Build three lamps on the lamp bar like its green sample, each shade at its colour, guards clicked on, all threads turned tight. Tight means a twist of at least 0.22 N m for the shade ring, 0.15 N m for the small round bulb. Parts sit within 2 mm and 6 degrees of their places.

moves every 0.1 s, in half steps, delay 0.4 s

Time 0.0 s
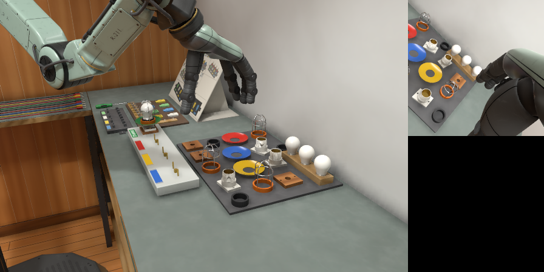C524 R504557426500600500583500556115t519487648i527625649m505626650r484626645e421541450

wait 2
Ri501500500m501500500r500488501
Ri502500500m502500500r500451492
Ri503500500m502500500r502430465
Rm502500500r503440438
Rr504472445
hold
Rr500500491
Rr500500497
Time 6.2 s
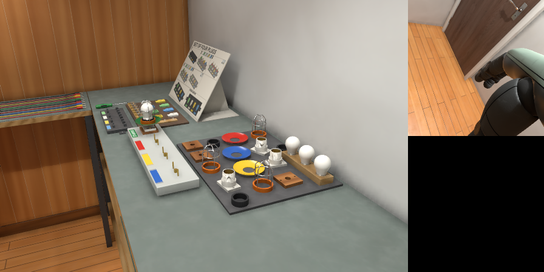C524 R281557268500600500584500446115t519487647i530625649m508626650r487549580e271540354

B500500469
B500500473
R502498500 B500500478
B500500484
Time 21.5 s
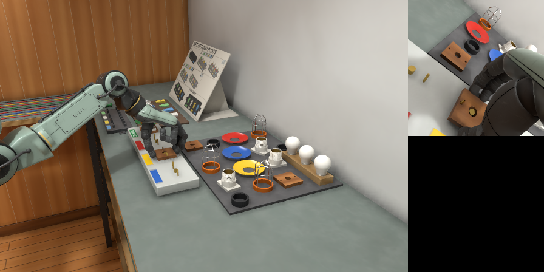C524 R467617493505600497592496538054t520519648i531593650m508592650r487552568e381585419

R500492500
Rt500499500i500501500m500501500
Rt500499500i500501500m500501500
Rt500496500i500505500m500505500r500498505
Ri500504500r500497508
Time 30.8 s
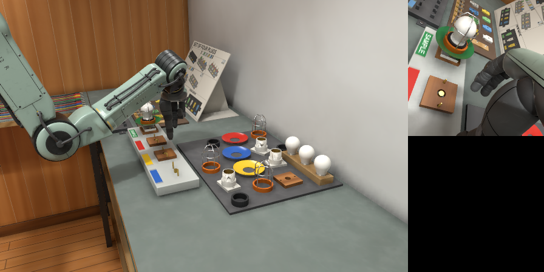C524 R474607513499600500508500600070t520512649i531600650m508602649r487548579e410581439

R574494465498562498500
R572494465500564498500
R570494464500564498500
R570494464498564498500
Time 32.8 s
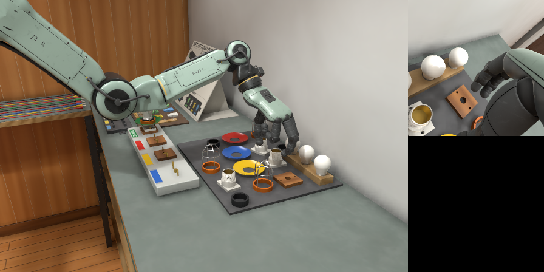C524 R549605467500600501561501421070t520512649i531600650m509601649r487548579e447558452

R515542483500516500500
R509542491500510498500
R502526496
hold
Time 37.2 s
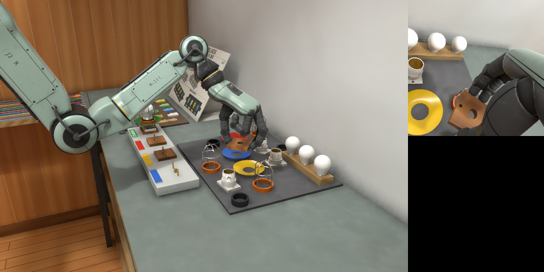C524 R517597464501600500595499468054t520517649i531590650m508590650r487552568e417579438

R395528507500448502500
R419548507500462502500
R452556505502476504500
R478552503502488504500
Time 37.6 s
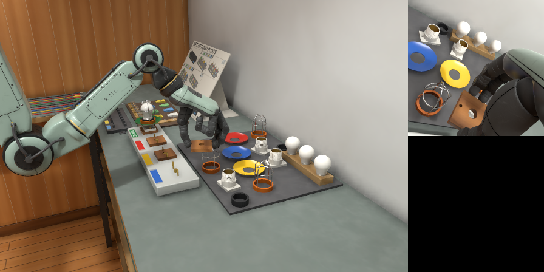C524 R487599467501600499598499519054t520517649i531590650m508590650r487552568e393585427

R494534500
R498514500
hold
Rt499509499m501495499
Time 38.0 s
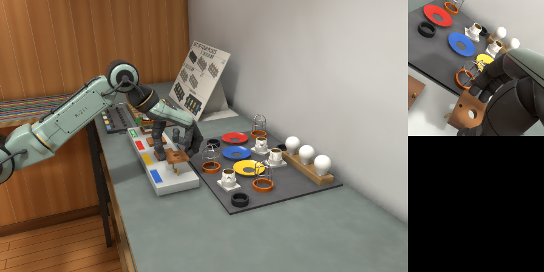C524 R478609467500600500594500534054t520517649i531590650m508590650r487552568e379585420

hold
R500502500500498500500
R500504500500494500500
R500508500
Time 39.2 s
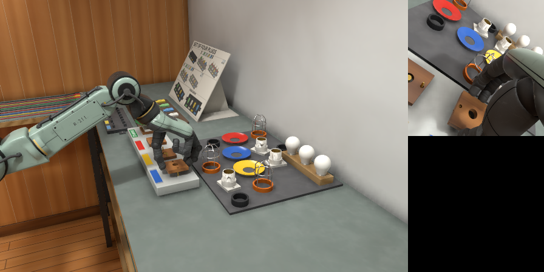C524 R478614468500600500593501536054t519517649i531589650m509590650r487552568e377585420

R500510500
R500506500
hold
Rt501510499m499496499
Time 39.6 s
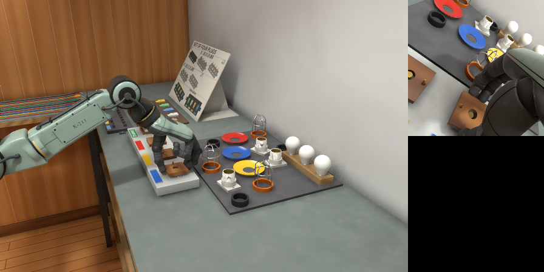C524 R478616467499600500593501536054t519517649i531589650m509590650r487552568e377585419

hold
Rt501508499
Rt500503500i500499500m500498500
R500498500t500499500i500501500m501500500
R500496500500500500500m501501500
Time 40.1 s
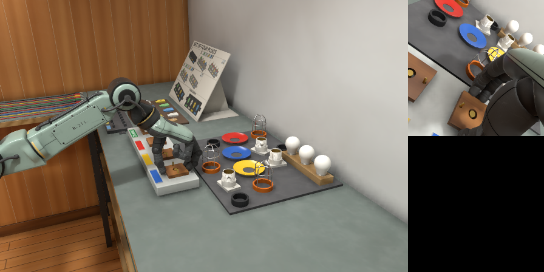C524 R478617468500600500593500536054t519517649i530589650m509590650r487552568e376585419

R502494500t500499500i500501500
Rt500499500i500501500m500501500
Rt500498500i500503500m500503500
R500498500t500496500i500508500m500508500r500498504
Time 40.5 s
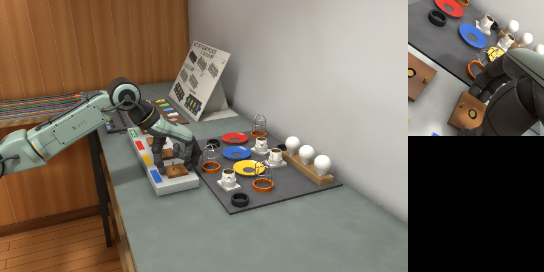C524 R478617468500600500593500536056t519515649i531590650m509590650r487552568e376585419

Rt500498500i500507500m499507500r500497507
Rt501500500r500497508
Rt501503500i500498500m499498500r500499508
R502484498t501507500i500495500m500495500
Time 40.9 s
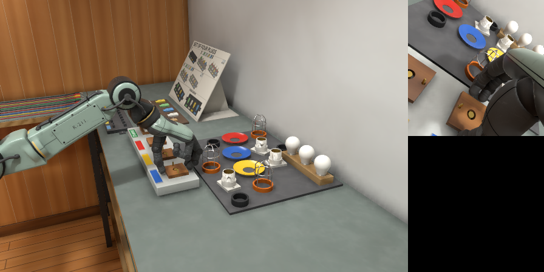C524 R478616467500600500593500536064t519513649i531596650m509596650r487551570e377585419

R508464497500496500500t500506500m500495500r500500503
R533452490500490500500t500505500i500495500m500495500
R563448480500484500500t500504500i500496500m500496500
R592458470500480500500t500504500
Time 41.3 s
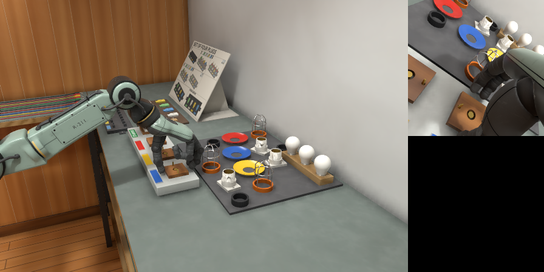C524 R478615467500600500593500537061t520515649i531596650m508596650r487549579e377585420

R610476465500478502500t500502500
R612496465500478500500t500499500
R602510466500480498500t500501500
R572524477498488498500
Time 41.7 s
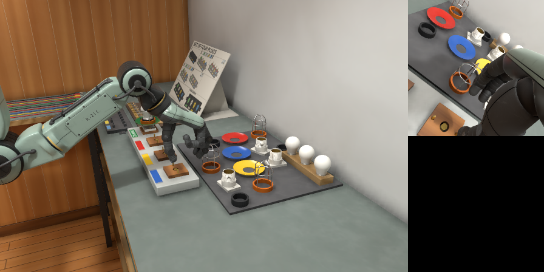C524 R494604462500600500587500549050t520522649i531590650m508590650r487548580e392585425

R537532488
R512526497500500498500
hold
R498502500
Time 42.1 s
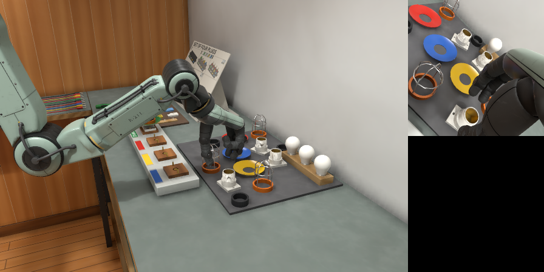C524 R512606456499600500581500559049t520522649i531590650m508590650r487548580e412581426

R498502500500500500500
R500502500
R500512500
R500522500i500498500m500499500
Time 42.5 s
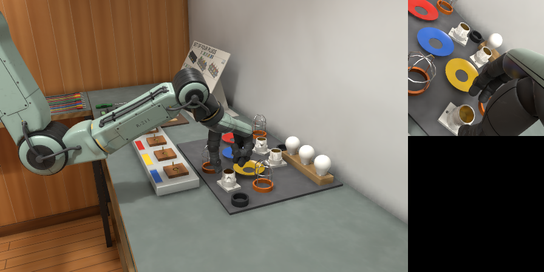C524 R514609456500600500581500559048t520522649i531590650m508590650r487548580e412581425

R500530500t500504500i500495500m500495500
R500528500t500508500i500492500m500492500
R500522500t500511500i500490500m500490500
R500514502t499511500i500494500
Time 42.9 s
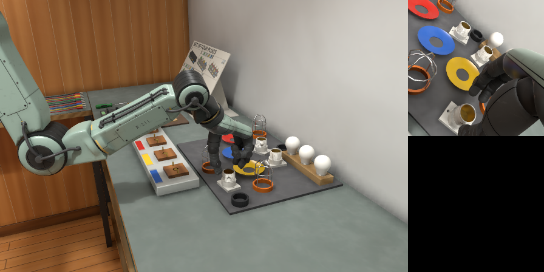C524 R514613456500600500581500559048t520523649i531589650m508589650r487548580e411582425

R500506502t499504500i500494500m500494500
R500502500t500500499i500498499m500499499
Rt501507497i500495498m500496498r500500498
Rt502515496i499493498m500494497r500500496
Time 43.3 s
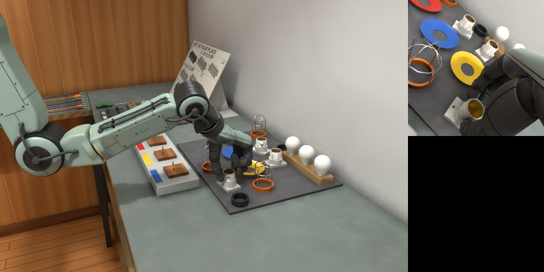C524 R514617456500600500581500559028t519532649i531580650m508580650r487548580e410582425

Rt502518495i499492498m500493497
Rt502517496r500500496
Ri499491498m499492498r500500497
Rr500500497
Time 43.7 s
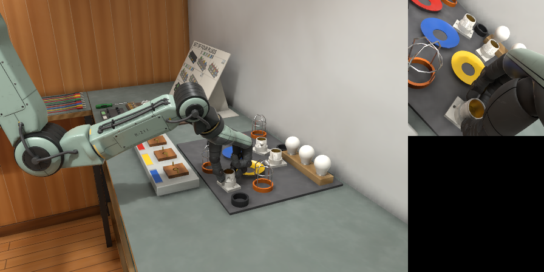C524 R514617456500600500581500559026t520533648i531578650m508578649r487548577e410582425

Rr500501497
R498490500
R494476502r500501497
R473462508500504500500
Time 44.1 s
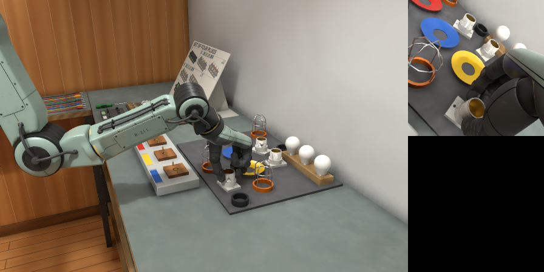C524 R514617456500600500581500559025t520533648i531578650m508578649r487549573e410582425

R445454517500508500500m500493497r500501497
R414456525500510500500
R390464531500512500500
R384472533500512502500r499501499
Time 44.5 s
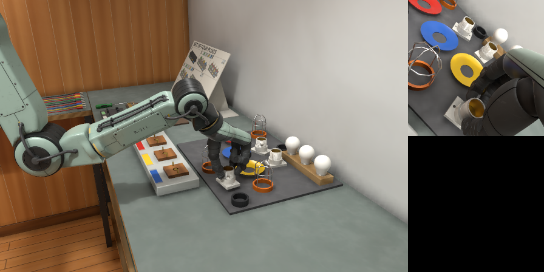C524 R511613456500600500581500558025t520533648i531578650m507578650r487550570e408582425

R390476531500510502500
R418492523500506502500
R451512515500504502500
R478514507
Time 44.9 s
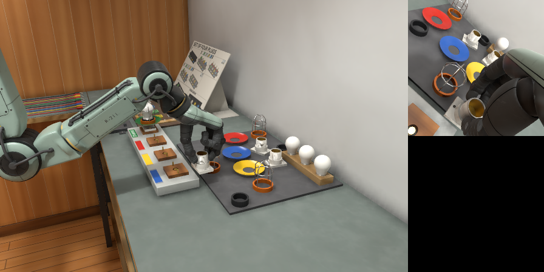C524 R487604464501600500587499550025t520533648i531578650m508578649r486551568e391585424

hold
hold
R500500500
R500502500
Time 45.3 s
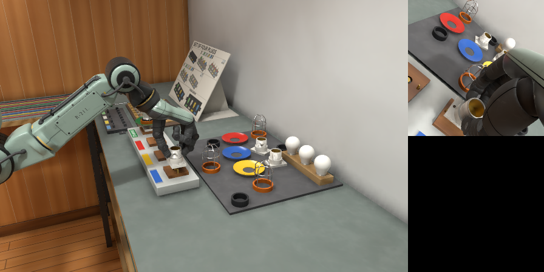C524 R477605466501600500588500547025t520533648i531578650m508578649r486551567e380585421

R500506502500498500500
R500508502t501515497m500494498
R500508502
R500506500
R500506500t501513497i498493498m500495498
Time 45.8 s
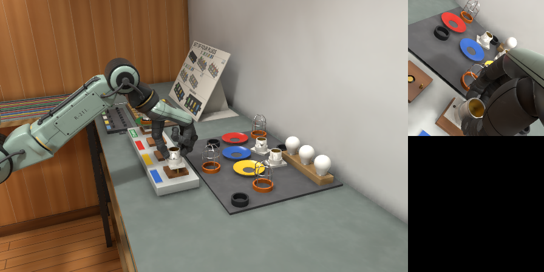C524 R477605466500600500588500548025t520533648i531578650m508578649r486551567e380585421

R500508500t501511497
R500508500t501510497i498494498m500496498
R500508500
R500508500t501511497
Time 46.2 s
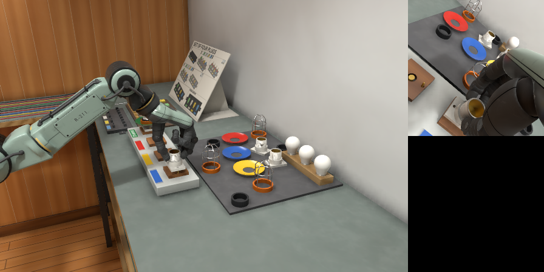C524 R477607467500600500588500548025t520533649i531578650m508578650r486551567e379585421

R500506500t502515496i499492498m500495498
Rt502517496m500494498
Ri499491498
hold
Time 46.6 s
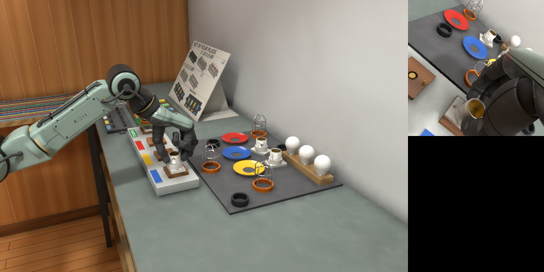C524 R477609467500600500588500548026t520533648i530578650m508578649r486551567e379585421

Rt501514497i499492498
R500502500t500506499i500497499m500498499
R500500500t500500499i500501500m500501500
R500496500t500499500
R500494500i500501500m500501500
Rt500499500i500501500m500501500
Rt500499500i500502500m500502500
Rt500495500i500506500m500505500r500499502
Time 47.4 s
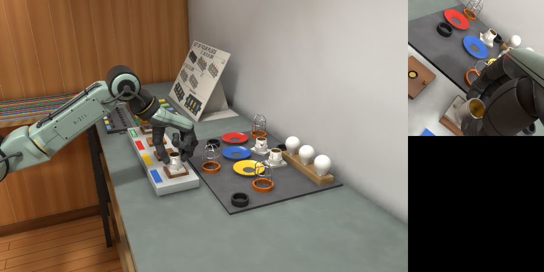C524 R477609467500600500588500548029t520531648i531579650m508579649r486551567e379585421

Rm500505500r500499506
Rm500504500
R500498500t500499500i500501500r501499507
R500480500t500497500i500503500m500504500r501499506
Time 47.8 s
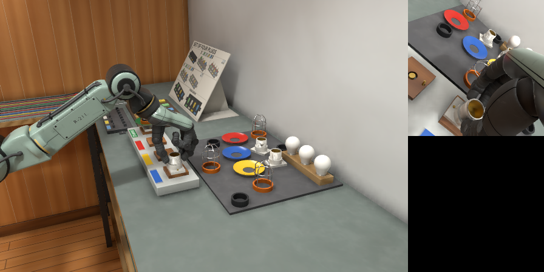C524 R477608467500600500588500548031t519530648i531581650m508581649r486551567e379585421

R502458502t500496500i500504500m500504500r501499505
R519446511r500499503
R540444527r500499502
R571462547500502502500
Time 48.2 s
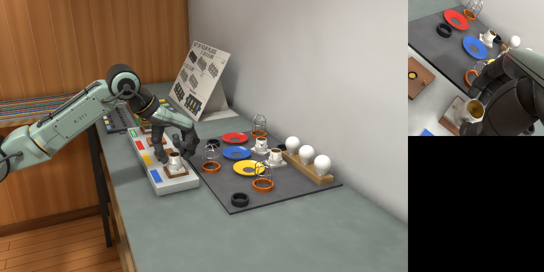C524 R477608467500600500588500548040t519526648i531586650m508585649r486550575e380585421

R596484562
R608502569500502500500
R610510571500502498500
R610514569500502498500
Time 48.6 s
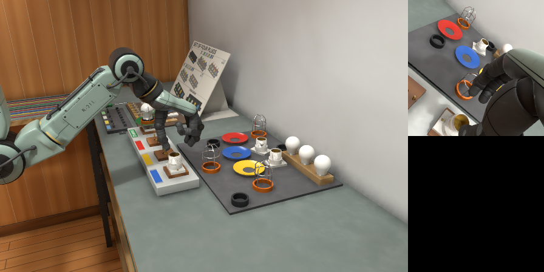C524 R486596472500600500588500548048t519522648i531589650m508589649r487548580e395585427

R610516569
R604516569502502496500
R598516564502504496500
R590518558
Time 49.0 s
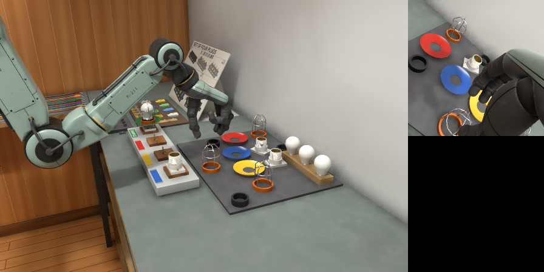C524 R510598487499600499589502547048t519522648i531590650m508589649r487548580e417579438

R579522551
R569528545502502496500
R550536531
R527540516
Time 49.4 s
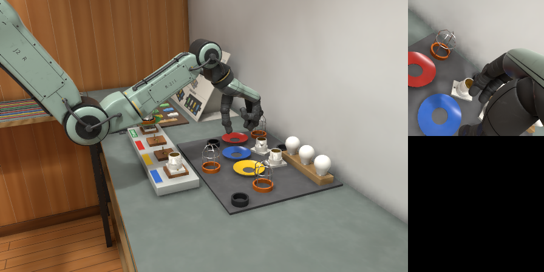C524 R529601500499600499589502545048t519522648i531590650m508589649r487548580e434569447

R510528505
hold
hold
hold
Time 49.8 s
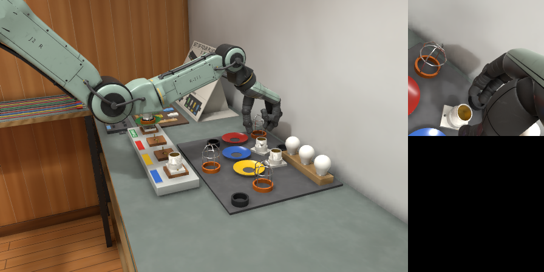C524 R543608509499600500590501544048t519522648i531590650m508589649r487548580e443561452

R500502500
R500502500
R500502500
R500502500
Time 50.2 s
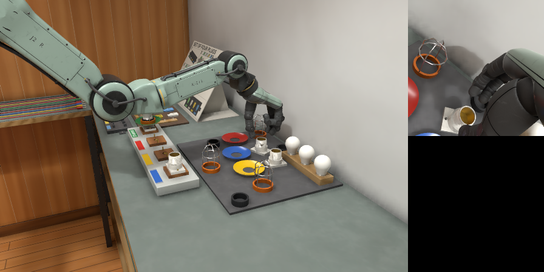C524 R543609509500600500590500544048t519522648i531590650m508589649r487548580e442562452

hold
hold
R500512498
R500526496t500502500i500498500m500499500
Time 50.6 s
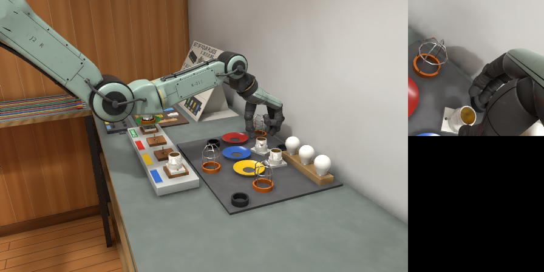C524 R543610509500600500590500544048t519522648i531590650m508589649r487548580e442562452

R498532496t500505500i500494500m500496500
R498528498t500509500i500491500m500492500
R500520498t500511500i500490500m500490500
R500512500t500510500i500494500m500490500
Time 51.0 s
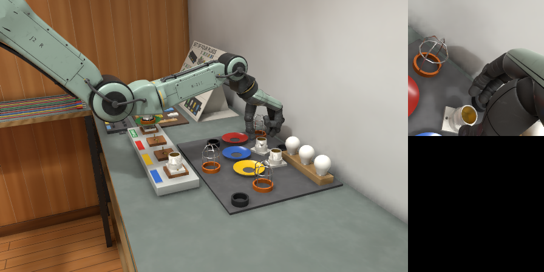C524 R543614508500600500590500544046t519523648i531589650m508589649r487548580e442562452

R500504500t500503500i500494500m500496500
R500502500t501500500i500498500m500501500
Rt501506498i499496499m500498499r500500499
Rt501514497i499493498m500495498r500500496
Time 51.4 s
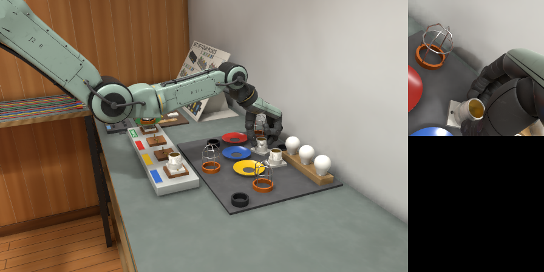C524 R543617508500600500590500544028t519532649i531579650m508579650r487548580e442562452

Rt501512497i499494498
Rt501513497i499493498m500494498r500500496
Rr500500497
Rr500500497
R500498500r500500497
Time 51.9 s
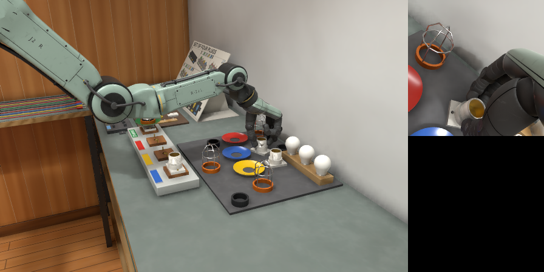C524 R543617508500600500590500544026t519533648i531578650m508578649r487548577e442562451

R498488500r500501497
R494472500500502500500
R476452494500506500500t502512497r500501497
R455444489500508500500
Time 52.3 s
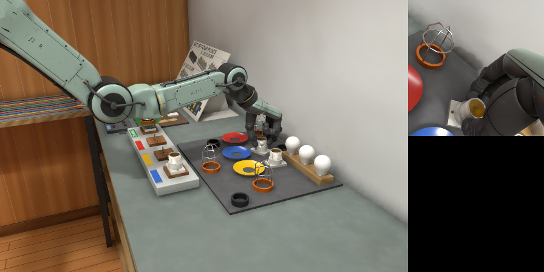C524 R543617508500600500590500544026t519533648i531578650m508578649r487548573e441563451

R431454486500512500500t502514497i499492498r500501498
R413466484498514502500t502516496i499491498m500493498r500502498
R401476480498516502500t502517495i499490497
R389484477500518502500
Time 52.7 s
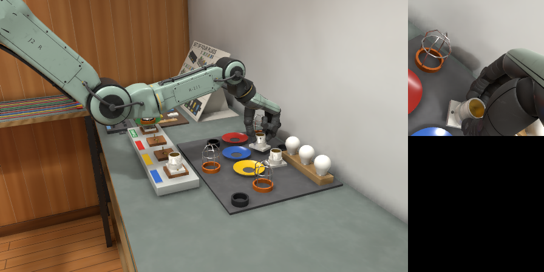C524 R540610507500600500591499542026t519533648i531578650m508578649r487549570e437566450

R379490474500520502500i498490497m500492497
R373488474498520502500
R371488474498520504500
R369490474498520504500
